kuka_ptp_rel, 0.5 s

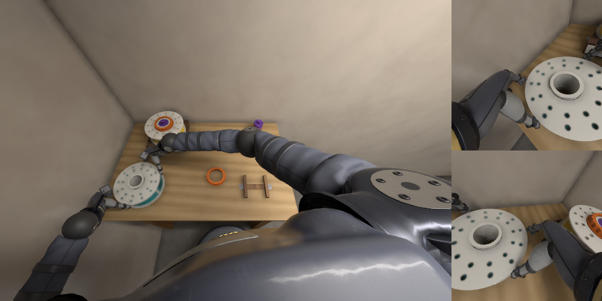R joints 56 -2 -87 54 61 -32 35, 543 189 67, -23 33 -92, 84 54 -2, 96, tips 17 -10 123, 25 103 125, 6 106 125, -10 40 66, -21 40 60. L joints -18 45 -10 117 8 -58 84, 428 342 69, 21 -27 -94, -75 -66 3, 96, tips 12 9 123, 23 -103 125, 6 -102 125, -10 -41 65, -21 -39 59. Torso joints 877. Base. Head -20 57. Camera 116 -23 714, 51 -19 -84, -34 -94 0

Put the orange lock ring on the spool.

R: PTP_REL {A1 0.86, A2 4.95, A3 2.24, A4 1.17, A5 13.43, A6 0.38, A7 -21.95}
R: SET_thumb({thumb_x -5.5, thumb_y -0.5, thumb_z -0.3})
R: SET_index({index_x -1.2, index_y 1.1, index_z 0.4})
L: PTP_REL {A1 -2.83, A2 3.11, A3 3.74, A4 3.68, A5 3.22, A6 -1.37, A7 0.15}
L: SET_thumb({thumb_x 0.2, thumb_y 1.6, thumb_z -0.1})
L: SET_index({index_x 0.1, index_y -1.7, index_z 0.1})
L: SET_middle({middle_x 0.0, middle_y -1.4, middle_z -0.3})
L: SET_ring({ring_x 0.0, ring_y 1.0, ring_z 0.7})
